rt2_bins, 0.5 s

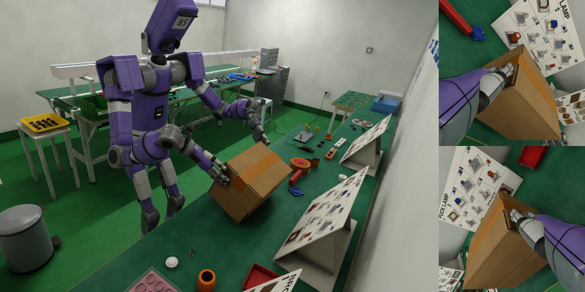R 510 -60 1047, 16 98 -15, 67 -21 -71, 30, tips 55 104 74, 27 144 96, 5 154 100, -18 145 97. L 510 137 1047, 14 -98 -15, -67 -20 72, 30, tips 55 -104 74, 27 -143 97, 4 -154 101, -18 -144 98. Base. Camera 1003 -732 1522, -54 70 -46, 77 64 8

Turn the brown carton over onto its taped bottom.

0 157 127 148 128 202 128 182 128 128 128 128 129 128 127 126 130 128 128 128 157 128 149 129 201 128 186 128 128 128 128 128 128 128 129 129 128 127 127 128 128 128
